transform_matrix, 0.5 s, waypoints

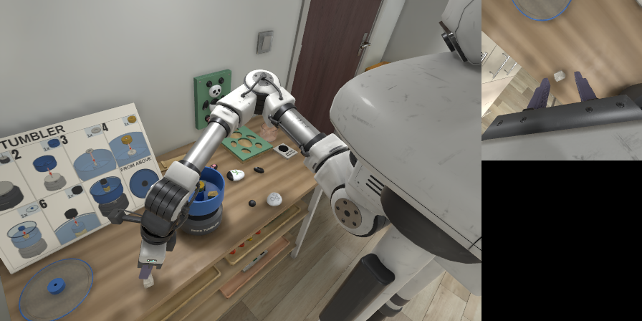R 427 419 79, 10 29 -95, 95 -32 0, 48. Base. Camera 59 410 671, 66 -40 -63, -46 -89 8
matrix: 0.305 0.947 0.102 0.427 0.901 -0.322 0.291 0.419 0.308 0.003 -0.951 0.079; gripper: 0.048
base: 0.000 0.000 0.000

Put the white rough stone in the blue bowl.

matrix: 0.366 0.922 0.126 0.421 0.870 -0.387 0.306 0.427 0.331 -0.003 -0.944 0.066
